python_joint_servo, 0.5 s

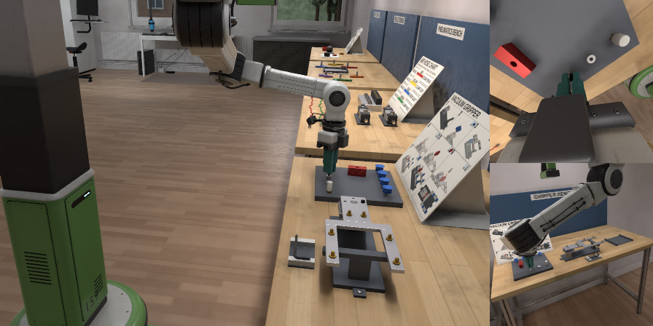R joints -100 68 101 93 -67 -81 33, 631 326 53, 0 0 -100, -51 -86 0, 9. Torso joints 540. Base. Camera 583 -906 528, -16 92 -36, 98 18 2
arm.servo_j([-1.742, 1.184, 1.768, 1.629, -1.165, -1.412, 0.579])
arm.gripper.move(0.009)
torso.move(0.540)
base.move(0.000, 0.000, 0.000)

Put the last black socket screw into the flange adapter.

arm.servo_j([-1.715, 1.154, 1.674, 1.840, -1.145, -1.586, -0.032])
arm.gripper.move(0.000)
torso.move(0.539)
